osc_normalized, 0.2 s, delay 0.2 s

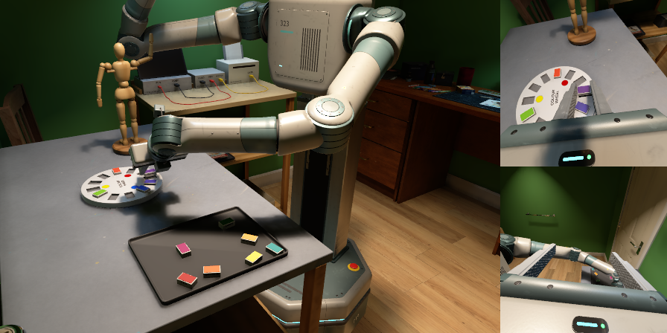R 410 -117 530, 28 93 -22, 95 -31 -10, 128. L 629 -133 47, -28 -73 -62, -93 36 0, 31. Base. Camera 1177 674 495, -70 -58 -42, -64 77 1

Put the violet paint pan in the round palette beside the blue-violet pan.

[0.000, 0.000, 0.000, 0.000, 0.000, 0.000, -1.00, -0.001, 0.000, -0.027, 0.000, 0.000, 0.000, 0.61, 0.000, 0.000, 0.000]
